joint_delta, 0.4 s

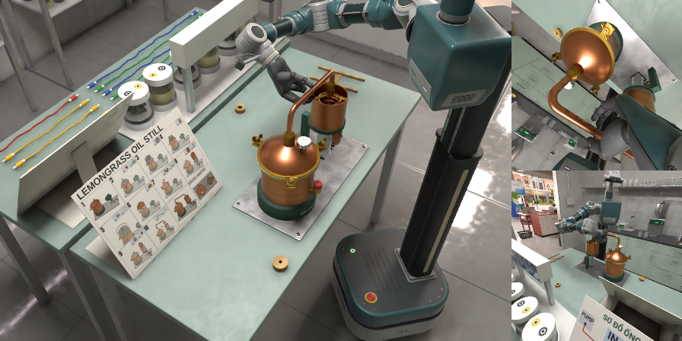R joints 53 49 -50 99 126 -102 95, 379 -82 350, -73 69 6, -3 6 -100, 29, tips 14 24 124, 23 68 125, 6 68 125, -10 41 61, -22 40 56. Torso joints 795. Base. Camera 738 1021 1250, -12 -68 -73, -98 19 -1

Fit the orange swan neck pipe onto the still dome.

R502499500494500496496503t501497500i500503500m500504500r500500505l501500503 B500500500
